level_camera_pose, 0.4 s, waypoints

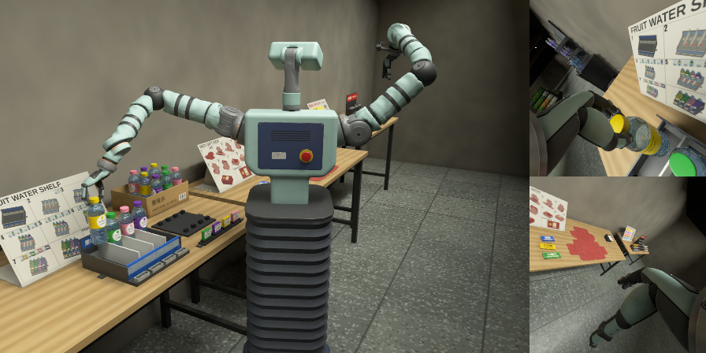R 531 147 1914, 0 100 0, 7 0 100, 81, tips 13 -10 103, 18 89 104, 3 90 105. L -576 520 1364, 0 100 0, 66 1 75, 21, tips 12 -20 104, 18 -55 105, 3 -53 105. Base. Camera 759, 0 30 95, 100 0 0
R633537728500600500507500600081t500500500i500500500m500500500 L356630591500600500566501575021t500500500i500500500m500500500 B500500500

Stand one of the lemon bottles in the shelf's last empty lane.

L355637592500600500569500573007t500494499i500504499m500503499
